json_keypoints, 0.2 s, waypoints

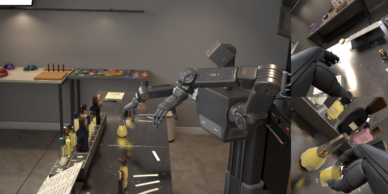R 310 -646 1034, -7 -10 -99, 84 -55 0, 32, tips 13 18 104, 18 61 105, 3 64 105, -11 58 102, -23 58 92. L 448 169 1307, 0 0 -100, -100 0 0, 81, tips 13 10 103, 18 -89 104, 3 -89 105, -11 -90 102, -24 -88 86. Base. Camera 1051 1401 1810, -37 -89 -28, -93 38 2
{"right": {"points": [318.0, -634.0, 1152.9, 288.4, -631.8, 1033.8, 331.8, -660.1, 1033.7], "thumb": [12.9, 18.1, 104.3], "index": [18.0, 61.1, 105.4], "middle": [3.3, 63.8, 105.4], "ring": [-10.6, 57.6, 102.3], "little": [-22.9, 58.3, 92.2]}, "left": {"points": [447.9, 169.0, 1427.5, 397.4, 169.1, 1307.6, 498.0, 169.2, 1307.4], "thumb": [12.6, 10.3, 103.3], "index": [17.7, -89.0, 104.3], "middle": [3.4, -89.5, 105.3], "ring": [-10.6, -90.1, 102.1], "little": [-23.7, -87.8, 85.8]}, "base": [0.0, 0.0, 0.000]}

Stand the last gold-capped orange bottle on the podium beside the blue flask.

{"right": {"points": [317.6, -633.2, 1167.8, 294.6, -635.4, 1048.6, 325.1, -655.2, 1048.7], "thumb": [13.4, 34.0, 100.3], "index": [17.0, 53.7, 103.5], "middle": [3.5, 57.3, 104.1], "ring": [-10.5, 55.9, 102.3], "little": [-22.9, 58.2, 92.2]}, "left": {"points": [447.5, 169.7, 1427.5, 397.0, 169.7, 1307.6, 497.6, 169.8, 1307.4]}, "base": [0.0, -0.1, 0.000]}
